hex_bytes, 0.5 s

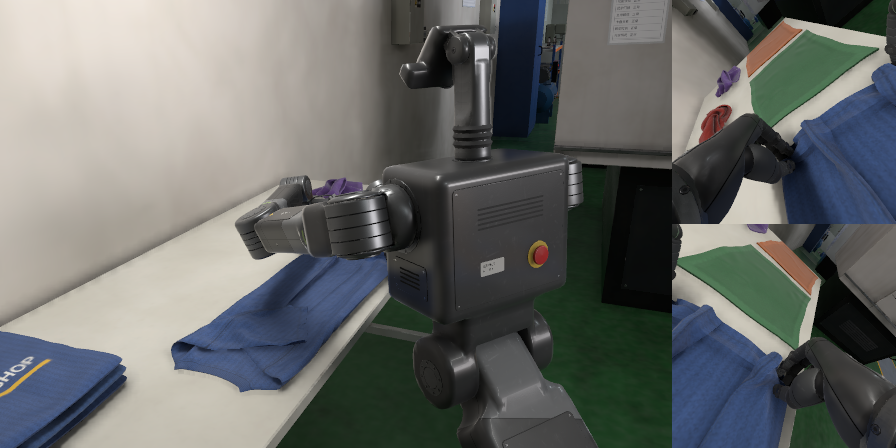R 130 587 1399, 0 100 1, 41 -1 91, 8, tips 15 34 125, 21 60 126, 4 53 126, -13 48 122, -28 50 110. L -60 586 1485, 0 100 1, -41 1 -91, 4, tips 14 -34 125, 21 -54 127, 3 -52 127, -13 -48 121, -27 -49 110. Base. Camera 1405, -1 33 94, 100 3 0

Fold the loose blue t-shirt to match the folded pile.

8017FC7F4800800800FFF82E98A7377F472179F80C7887BB8008008008008008007F67FF7F1800800800FFF8545EF6CA7DC96175E80D8867A5800800800800800800800800800
